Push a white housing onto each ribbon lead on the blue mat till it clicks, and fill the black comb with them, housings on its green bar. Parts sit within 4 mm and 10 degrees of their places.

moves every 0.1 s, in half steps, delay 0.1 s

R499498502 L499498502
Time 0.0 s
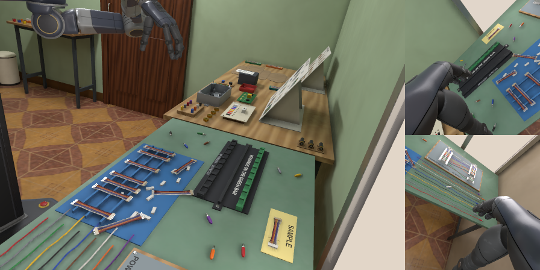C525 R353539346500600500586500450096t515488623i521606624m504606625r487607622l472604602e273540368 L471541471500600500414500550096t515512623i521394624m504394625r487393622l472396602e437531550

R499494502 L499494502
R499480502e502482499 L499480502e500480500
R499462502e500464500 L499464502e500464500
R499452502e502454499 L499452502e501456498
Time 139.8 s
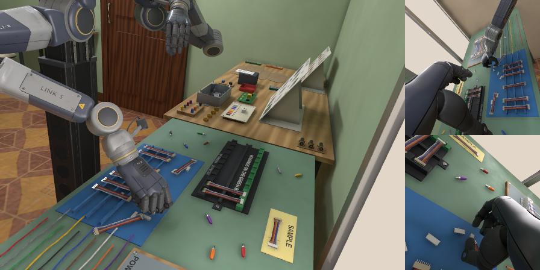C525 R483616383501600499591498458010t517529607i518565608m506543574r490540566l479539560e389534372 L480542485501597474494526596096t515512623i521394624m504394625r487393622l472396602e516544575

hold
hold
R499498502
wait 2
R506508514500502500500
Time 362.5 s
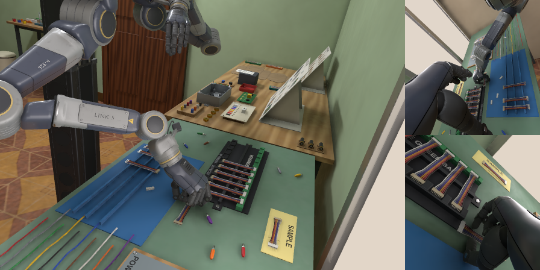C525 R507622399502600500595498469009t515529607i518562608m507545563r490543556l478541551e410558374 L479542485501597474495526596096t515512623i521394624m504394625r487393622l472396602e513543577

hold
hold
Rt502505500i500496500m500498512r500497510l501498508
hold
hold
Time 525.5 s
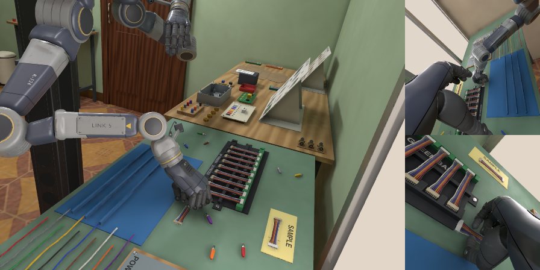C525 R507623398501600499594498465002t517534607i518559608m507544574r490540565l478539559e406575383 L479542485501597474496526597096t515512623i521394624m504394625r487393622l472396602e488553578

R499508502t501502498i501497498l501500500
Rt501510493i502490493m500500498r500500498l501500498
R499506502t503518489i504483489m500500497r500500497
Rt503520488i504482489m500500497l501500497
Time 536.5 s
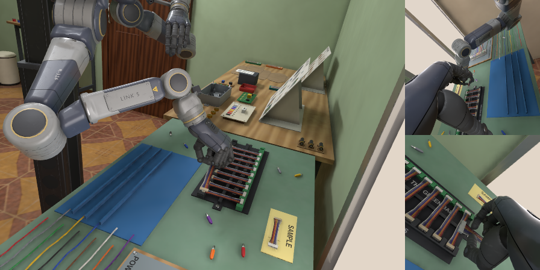C525 R519598410502600499597498475002t517535606i519560608m506545563r490543556l478542551e426569378 L479542485501597474496526597096t515512623i521394624m504394625r487393622l472396602e487551580

L489500480500508500500 B504500522
L490500480500508500500 B504501523
L487500479500510500500 B504501523
L488498479500510500500 B504501524
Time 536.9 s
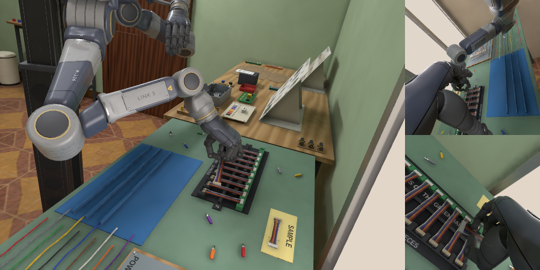C525 R526598418502600500598498482002t517535606i519560608m506545563r490543556l478542551e436569379 L479542485501597475495525597096t515512623i521394624m504394625r487393622l472396602e486550581

L488498479499510498500 B504500524
L488500479499508498500 B504500524
L489500478498508501500 B504500523
L488498479498508501500 B504501522
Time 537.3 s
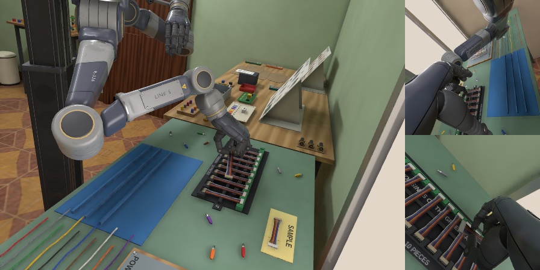C525 R533598426502600500599498489002t517535606i519560608m506545563r490543556l478542551e445569381 L479542485501597474495526597096t515512623i521394624m504394625r487393622l472396602e485549582

L486498480500510500500 B504501522
L488500482500508500500e513490487 B504500522
L491500482500508500500 B504500521
L491500482500508500500 B504500519
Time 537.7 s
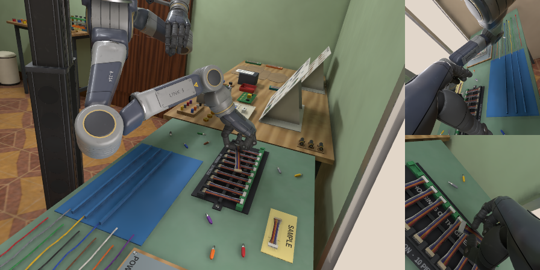C525 R539598435502600500600498496002t517535606i519560608m506545563r490543556l478542551e454569384 L479542485501597474495526596096t515512623i521394624m504394625r487393622l472396602e483548584

L490500483500508500500 B503500518
L489498485499506498500 B503500517
L490498487499506498500 B503501515
L492500489 B503501513
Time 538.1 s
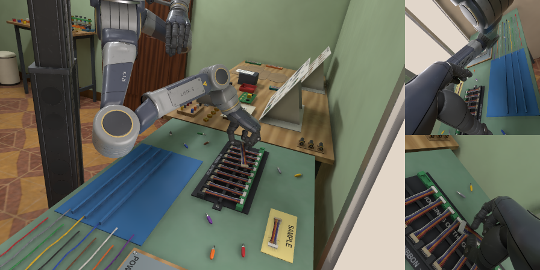C525 R543598442502600500600498501002t517535606i519560608m506545563r490543556l478542551e462569387 L479542485501597474495526596096t515512623i521394624m504394625r487393622l472396602e482547585

L494500492500504500500 B502500512
L494498492500504500500 B501500510
L494498492500504500500 B501500508
Rt501510495i502489493 L495498494 B501500506
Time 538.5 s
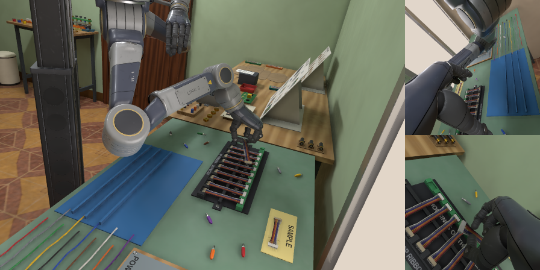C525 R545598447502600500600498505002t517535606i519560608m506545563r490543556l478542551e466569389 L479542485501597474495526597096t515512623i521394624m504394625r487393622l472396602e481546585

L496500497 B501500504
hold
hold
hold
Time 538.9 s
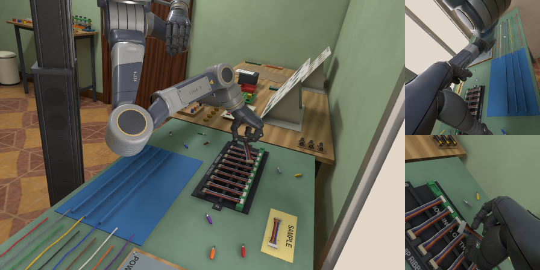C525 R546598448502600500600498506003t517535606i519559607m506545563r490543556l478542551e468569390 L480542485501597474495526596096t515512623i521394624m504394625r487393622l472396602e481546585

R507500519500504500500
R519504540500508500500
R531508560500522500500
R540510574500538500500
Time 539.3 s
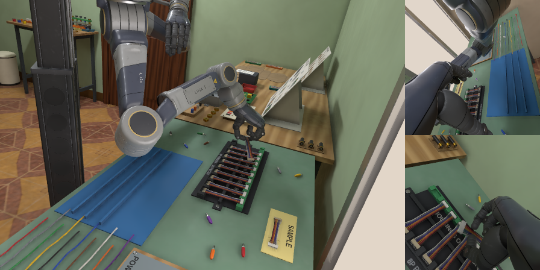C525 R549599454501600500600499501003t517535606i519559607m506545563r490543556l478542551e473570393 L479542485501597474495526597096t515512623i521394624m504394625r487393622l472396602e481546585

R542512577500558500500e608512594
R539512570499576498500e607504610
R529512559499584498500e590498616
R520512546499584498500e570494613
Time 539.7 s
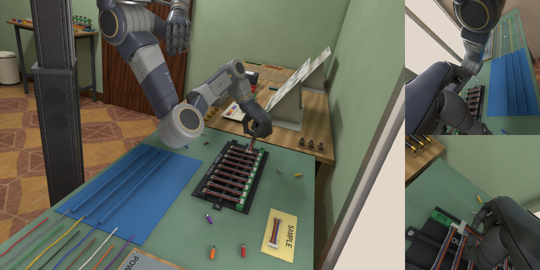C525 R558602469501600499589499454003t517535606i519559607m506545563r490543556l478542551e495573412 L480542486501597474495526597096t515512623i521394624m504394625r487393622l472396602e481546585

R511510532499576498500e549490596
R507508523500566500500e546474571
R505508520500562500500e571422537
R507510514500572500500e586386530
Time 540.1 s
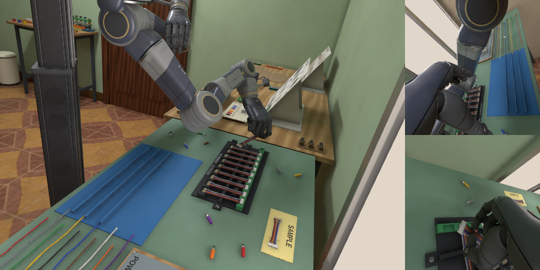C525 R561605476500600499551499414003t517535606i519559607m506545563r490543556l478542551e507570432 L479542486501597474495526596096t515512623i521394624m504394625r487393622l472396602e481546585

R508510507500584500500e567396547
R505508506502586499500e541426558
R503508505502580499500t501513493i502488493e522454558
R500506504500564500500e510474548
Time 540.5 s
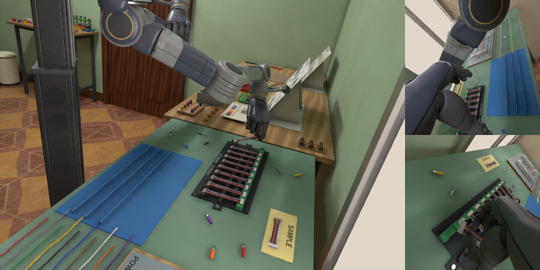C525 R563607478500600498485498401003t517535606i519559607m506545563r490543556l478542551e522548445 L480542486501597474495526596096t515512623i521394624m504394625r487393622l472396602e481546585

R498508501500544500500
R499514498500522500500
R497522499e497502512
R497530499
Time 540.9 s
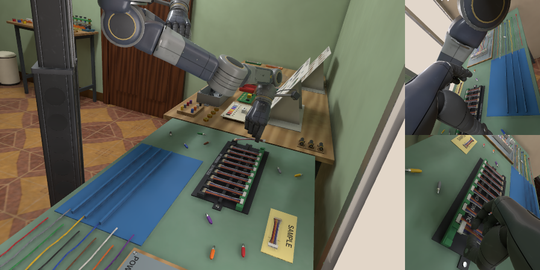C525 R563610478499600498465498406003t517535606i519559607m506545563r490543556l478542551e522547449 L479542486501597474495526596096t515512623i521394624m504394625r487393622l472396602e481546585

R497532499500500500500
R497526499
R497518499
hold
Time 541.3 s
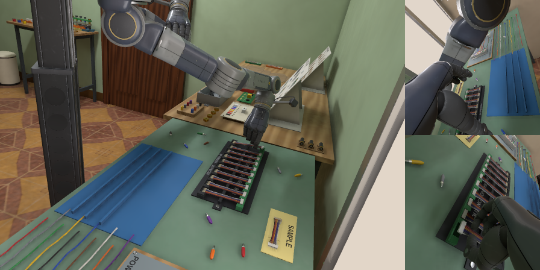C525 R563617478499600498465498406003t517535606i519559607m506545563r490543556l478542551e521549451 L479542486501597474495526596096t515512623i521394624m504394625r487393622l472396602e481546585

R497502499
hold
hold
R498500501500498500500
R498504501500496500500
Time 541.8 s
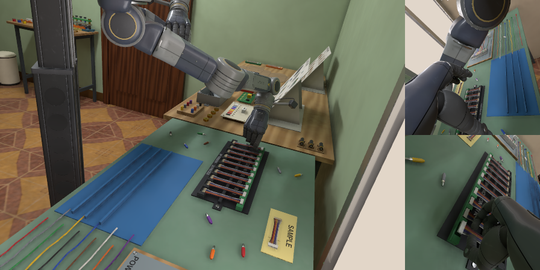C525 R563617478499600498465498406003t517535606i519559607m506545563r490543556l478542551e521549452 L479542486501597474495526596096t515512623i521394624m504394625r487393622l472396602e481546585

R498508501
R497508499
R497504499
hold
